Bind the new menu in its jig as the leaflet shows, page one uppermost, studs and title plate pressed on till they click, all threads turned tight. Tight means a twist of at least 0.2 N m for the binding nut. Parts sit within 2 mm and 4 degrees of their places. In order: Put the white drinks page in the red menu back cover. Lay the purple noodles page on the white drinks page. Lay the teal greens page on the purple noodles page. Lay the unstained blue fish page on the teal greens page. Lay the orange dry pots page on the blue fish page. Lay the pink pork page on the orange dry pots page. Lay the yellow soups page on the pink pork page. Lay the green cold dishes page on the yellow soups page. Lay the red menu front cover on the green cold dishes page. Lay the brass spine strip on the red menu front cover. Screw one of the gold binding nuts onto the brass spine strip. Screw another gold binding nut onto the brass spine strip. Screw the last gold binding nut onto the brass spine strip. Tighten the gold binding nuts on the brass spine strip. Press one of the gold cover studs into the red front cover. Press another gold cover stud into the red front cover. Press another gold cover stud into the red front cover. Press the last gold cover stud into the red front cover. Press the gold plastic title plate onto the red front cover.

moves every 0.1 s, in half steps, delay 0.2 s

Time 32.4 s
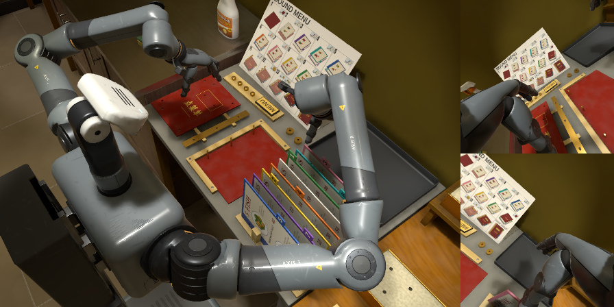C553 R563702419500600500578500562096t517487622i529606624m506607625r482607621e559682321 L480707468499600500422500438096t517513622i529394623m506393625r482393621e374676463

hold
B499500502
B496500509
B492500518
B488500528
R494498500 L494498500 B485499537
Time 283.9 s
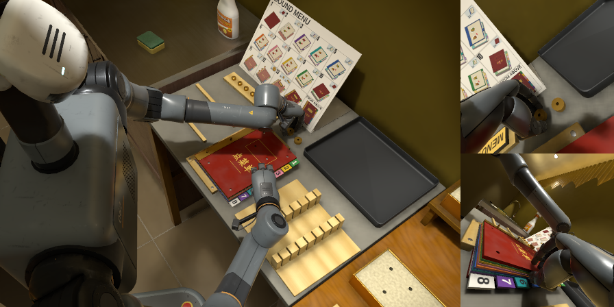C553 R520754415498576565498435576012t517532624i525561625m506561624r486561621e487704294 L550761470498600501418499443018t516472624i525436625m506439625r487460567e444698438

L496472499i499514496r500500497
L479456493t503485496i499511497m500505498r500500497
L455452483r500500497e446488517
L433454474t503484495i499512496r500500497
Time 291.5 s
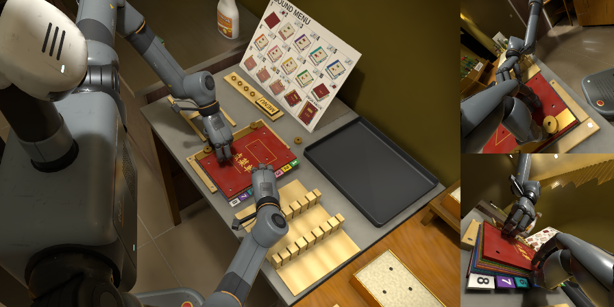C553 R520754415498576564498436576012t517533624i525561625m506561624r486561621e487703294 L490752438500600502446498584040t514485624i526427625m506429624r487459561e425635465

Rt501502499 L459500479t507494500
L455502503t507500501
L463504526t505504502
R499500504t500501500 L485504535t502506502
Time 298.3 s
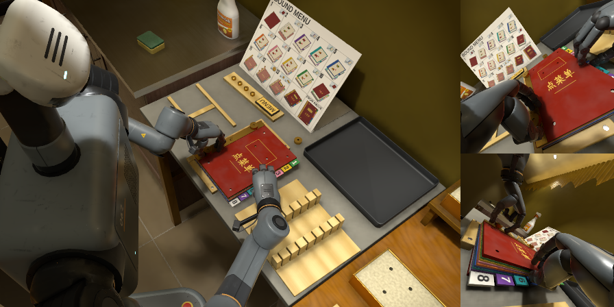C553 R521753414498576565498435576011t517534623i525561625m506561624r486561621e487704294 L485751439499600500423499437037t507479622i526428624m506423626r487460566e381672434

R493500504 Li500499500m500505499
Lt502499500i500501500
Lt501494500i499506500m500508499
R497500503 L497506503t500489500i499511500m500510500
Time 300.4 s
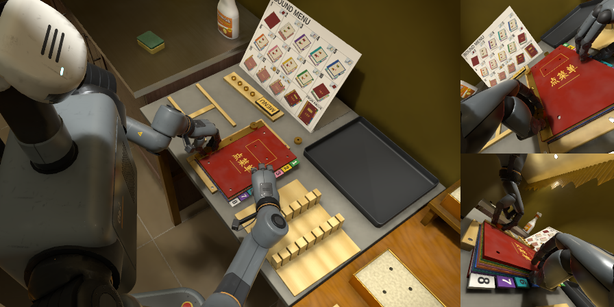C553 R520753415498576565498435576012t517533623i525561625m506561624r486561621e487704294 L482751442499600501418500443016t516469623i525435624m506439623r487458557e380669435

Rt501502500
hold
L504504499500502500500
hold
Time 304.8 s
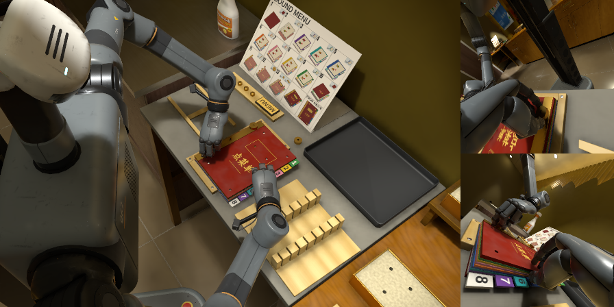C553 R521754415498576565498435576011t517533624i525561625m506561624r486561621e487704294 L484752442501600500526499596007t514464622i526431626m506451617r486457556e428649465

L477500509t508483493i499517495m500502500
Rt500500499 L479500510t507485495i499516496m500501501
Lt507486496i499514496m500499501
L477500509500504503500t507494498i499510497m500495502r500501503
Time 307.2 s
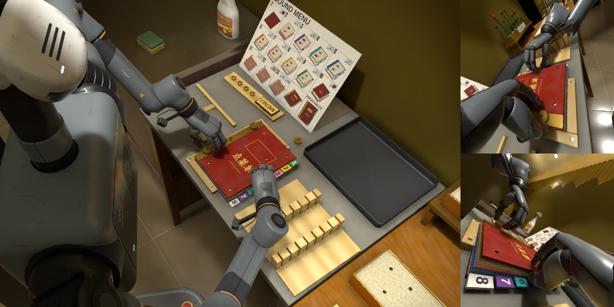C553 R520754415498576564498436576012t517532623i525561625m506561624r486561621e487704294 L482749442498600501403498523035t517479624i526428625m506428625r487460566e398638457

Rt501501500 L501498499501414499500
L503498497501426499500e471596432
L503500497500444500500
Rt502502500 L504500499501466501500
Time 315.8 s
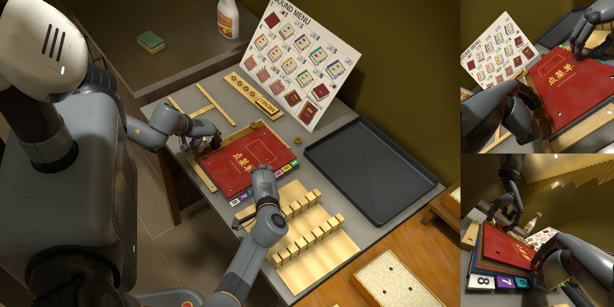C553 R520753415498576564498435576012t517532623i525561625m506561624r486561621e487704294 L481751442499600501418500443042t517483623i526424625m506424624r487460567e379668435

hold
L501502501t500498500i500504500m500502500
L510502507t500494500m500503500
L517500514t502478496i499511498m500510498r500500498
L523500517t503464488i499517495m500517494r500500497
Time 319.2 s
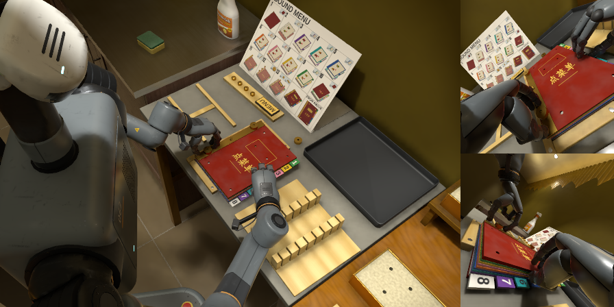C553 R520753415498576564498435576012t517533624i525561625m506561624r486561621e487704294 L481751443499600501417499444042t516482624i526424624m506424624r487460567e379667435

L511464503500502500500i500499500
L540462508500506500500t500499500e530484541
L571468516500512500500e557494562
L592478520500518500500e577502567
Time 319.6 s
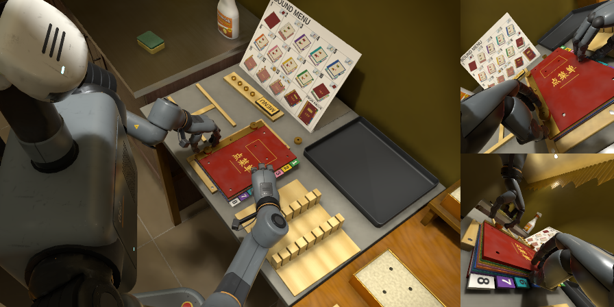C553 R520753415498576564498435576012t517533624i525561625m506561624r486561621e487704294 L481747443499600501417499444040t517482624i526426625m506425624r487460567e379664437

R501502501 L602484522500520500500e588504564
L602484522500520500500
L599484522500518500500
R499500501 L599484522500518500500
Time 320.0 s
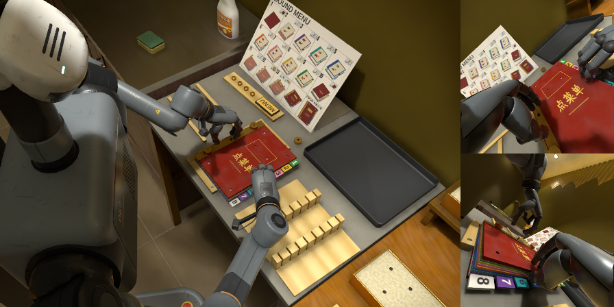C553 R520753415498576564498436576012t517532624i525561625m506561624r486561621e487704294 L497743447499600501412499452040t517482624i526425625m506425624r487460567e394664450

L601486523500520500500
L601494523499520499500
L599508522500518497500
L595526520500518497500
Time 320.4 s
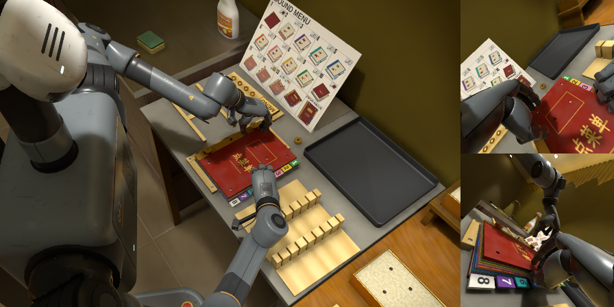C553 R520753415498576564498436576012t517533624i525561625m506561624r486561621e486704294 L521740452498600502406498467040t517482624i526425625m506425624r487460567e414664459

L589540518500518500500
Rt501501499 L586548518500518500500
L578548515500516497500
L559538511500510497500
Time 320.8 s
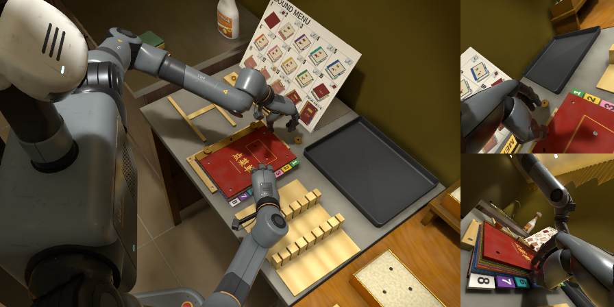C553 R520753415498576564498436576012t517533624i525561625m506561624r486561621e487704294 L542745457498600502402498480040t517482624i526425625m506425624r487460567e433670460

L537526505501506499500
L516514501
Rt500501500
hold
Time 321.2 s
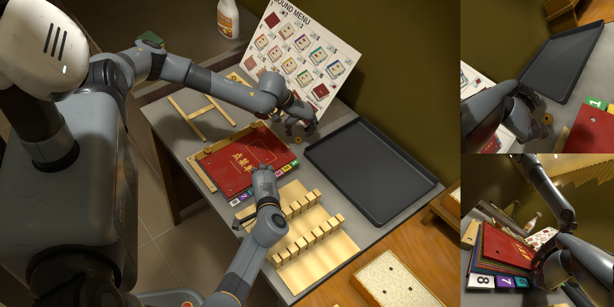C553 R520754415498576564498436576012t517533623i525561625m506561624r486561621e487704294 L556753460498600502401498489040t517482624i526425625m506425624r487460567e447676456

L499500499
hold
Rt501502500
hold
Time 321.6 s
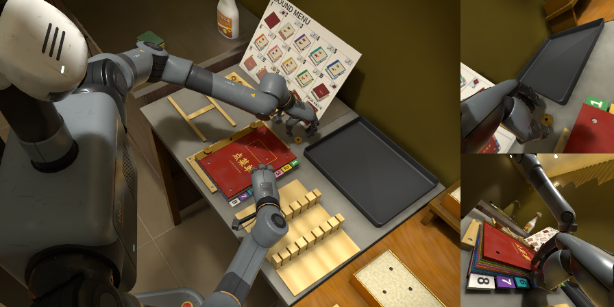C553 R520754415498576564498435576012t517532623i525561625m506561624r486561621e487704294 L556753460498600502401499489040t517482624i526425625m506425624r487460567e448676456

hold
Rt501502500
hold
L500500500
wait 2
L500512500
L500522500
L500528500
L500526500
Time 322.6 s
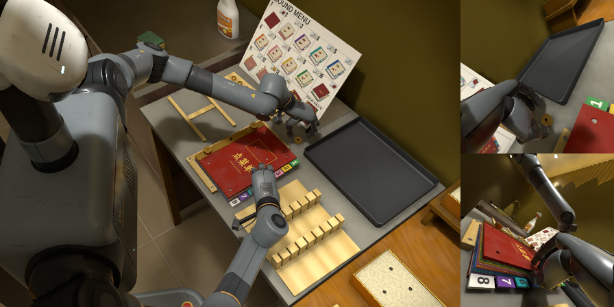C553 R520753415498576564498435576012t517533624i525561625m506561624r486561621e487704294 L556754460498600502401499489040t517482624i526425625m506425624r487460567e448677456

L499524499
Rt500501500 L500520500
L500512500
hold
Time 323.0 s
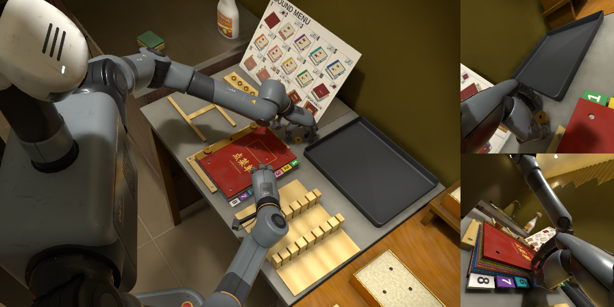C553 R520754415498576564498436576012t517533624i525561625m506561624r486561621e487704294 L556760460498600502401499489040t517482624i526425625m506425624r487460567e449680454

hold
Lt500495500i500505500m500505500
L499502501500502500500
Rt501501500 Lt500495500i500505500m500505500
L500502500500500500500t500495500i500505500m500505500
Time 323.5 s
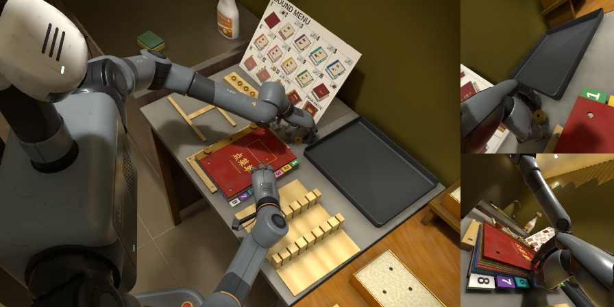C553 R520753415498576564498435576012t516532624i525561625m506561624r486561621e487704294 L556761460499600502401499489038t517481624i526426625m506426624r487460567e449681453

Lt500495500i500505500m500505500
Lt500495500i500505500m500505500
Rt501502500 Lt500494500i500505500m500505500
Lt500494500i500505500m500505500
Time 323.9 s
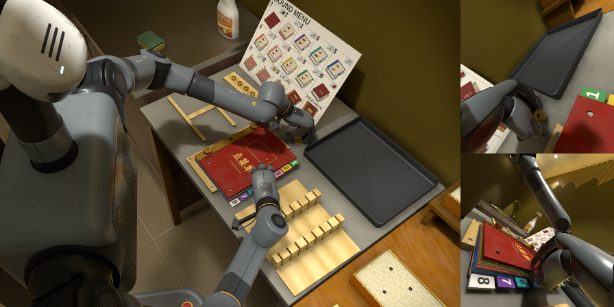C553 R520753415498576565498435576012t517532624i525561625m506561624r486561621e487704294 L556761460498600502401499490027t517476624i525433625m506433624r487460567e449680453

Lt500498500i500501500m500505500
Lt501494498i500502499m500501499
Rt501501499 Lt501486496i500506498m500504498r500500498
Lt502479494i499509497m500507496r500500497
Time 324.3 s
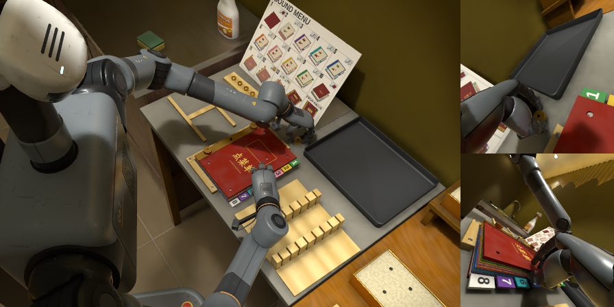C553 R520753415498576565498435576012t517533624i525561625m506561624r486561621e487704294 L556761460498600502401499490021t516475624i525436625m506438625r487460567e449680453

L500498500t502479494i499510497m500509496r500500497
L500484500i499511497r500500497
L497468500500498500500r500500497
L475460497500492500500r500500497
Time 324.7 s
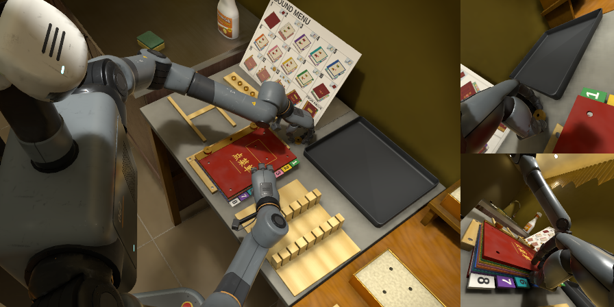C553 R520754415498576564498436576012t517532623i525561625m506561624r486561621e487704294 L556761459498600502401499490017t516471623i525437625m506438624r487460564e449680453

L448458496500486500500
L422458494500482500500r500500497e424470523
L408462494500478500500
L401470492499474501500
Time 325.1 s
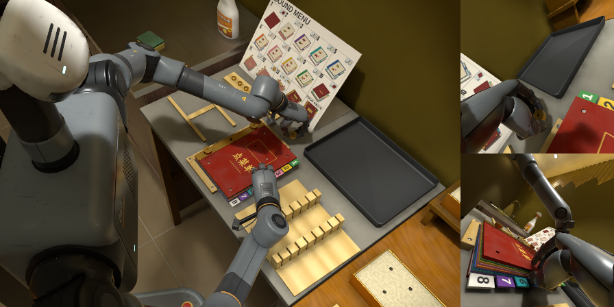C553 R520754415498576564498435576012t517533623i525561625m506561624r486561621e487704294 L549752459499600502402499482017t516472623i525437625m506438624r487460560e442677456

L401476492499474501500r500499498
L400486491500474500500
L397496491500472500500
L398506492499472501500t503481494r500499499
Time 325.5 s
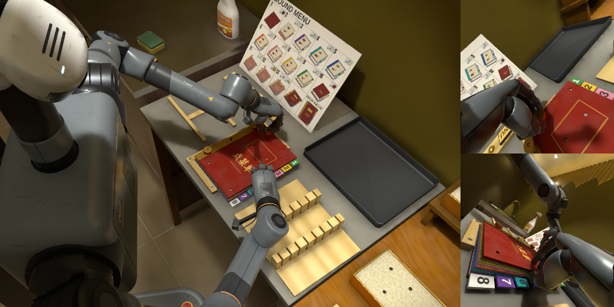C553 R520754415498576564498435576012t517532623i525561625m506561624r486561621e487704294 L527745457499600502407499464017t516472623i525437625m506438624r487459558e422670459

Rt501502500 L402510494499474501500
L424508495500480500500
L448506496500486500500e457494481
Rt501502500 L475504497
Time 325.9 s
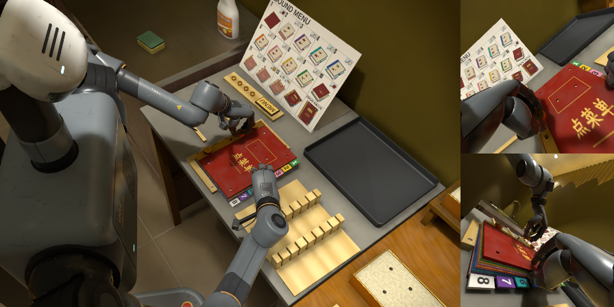C553 R520754415498576564498435576012t517532623i525561625m506561624r486561621e487704294 L506746455499600501415499447017t516471623i525437625m506438624r487458556e403669453

hold
hold
hold
hold
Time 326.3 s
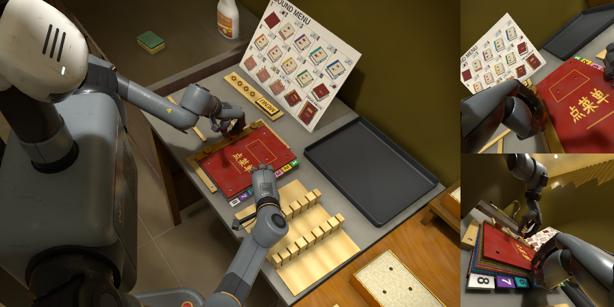C553 R520753415498576564498435576012t517532624i525561625m506561624r486561621e487704294 L502747455499600501418500443017t516471623i525437625m506438624r486458556e397668451

L497502500500500497500
L494504500501500493500
L493508499501500493500
L496508499500500494500
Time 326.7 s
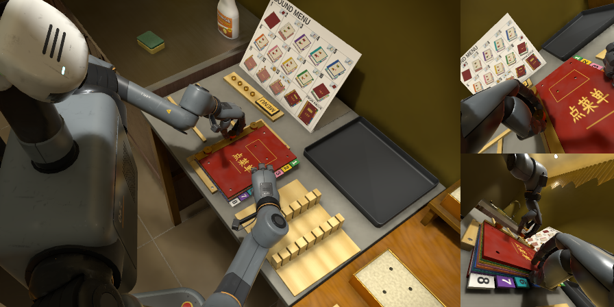C553 R520754415498576564498436576012t517533624i525561625m506561624r486561621e487704294 L501747455500600501418501443017t516471623i525437625m506438624r486458556e397668450

L499508499
L500506500501500499500
hold
L500502500
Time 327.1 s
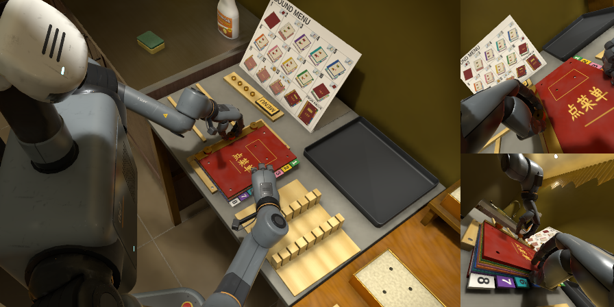C553 R520753415498576564498436576012t517533624i525561625m506561624r486561621e487704294 L501749454504600501418504443017t516471623i525437625m506438624r486458556e394670448

L499504501
hold
L500502500
hold
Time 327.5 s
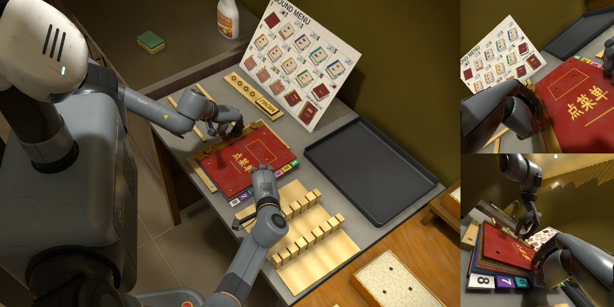C553 R520753415498576564498435576012t517533624i525561625m506561624r486561621e487704294 L501749454504600502418504443017t516471623i525437625m506438624r486458556e394671447

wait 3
L499502501497500500500
Rt500502499 L499504501
L499506501497500500500
L500506500497504500500
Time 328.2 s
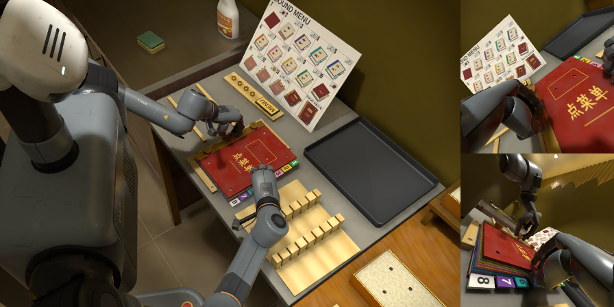C553 R520754415498576564498436576012t517533624i525561625m506561624r486561621e487704294 L501750454504600501418504443017t516471623i525437625m506438624r486458556e394671447

L500504500500526500500
Rt501501500 L500502500500556500500
L500502500499582501500
R501500501 L503502497500596500500
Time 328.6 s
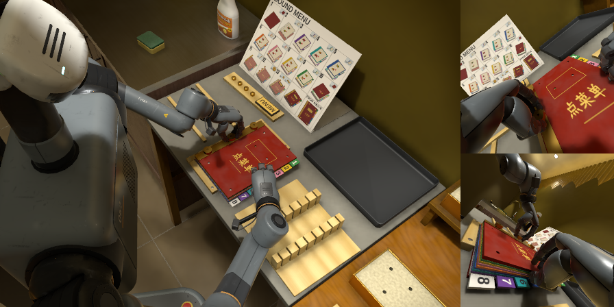C553 R520754415498576564498435576012t516533623i525561625m506561624r486561621e487704294 L501751455504600500413503450017t516471623i525437625m506438624r486458556e395669449

L503502497499594499500
L503500497499586499500e614410541
L503498500499584499500e595456523
L503498500500588500500t505480494i499510496r500499500e565502514
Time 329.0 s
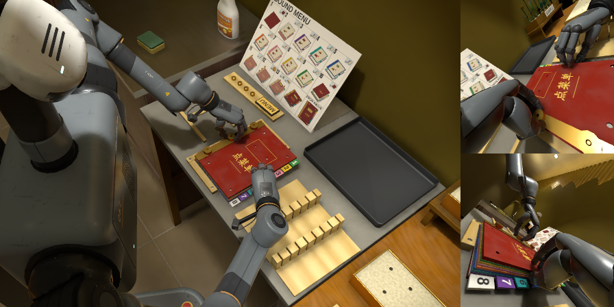C553 R520753415498576564497436576012t516532624i525561625m506561624r486561621e487704294 L501751454502600498400502506017t516472623i525437625m506438624r486458556e411644462

Rt501502500 L500498500500584503500
L499500499499570504500
L499500499499548501500t501481494m500507497
Rt501502499 L497498497499522501500
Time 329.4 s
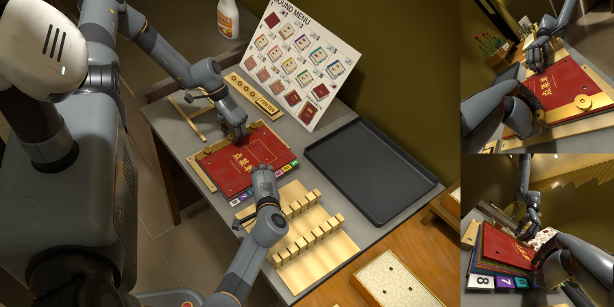C553 R520753415498576564498436576012t517532624i525561625m506561624r486561621e487704294 L500751455500600497429502570017t518472623i525437625m506439624r486457556e426641466

R497500500
hold
L499500499500500500500
Rt500501500
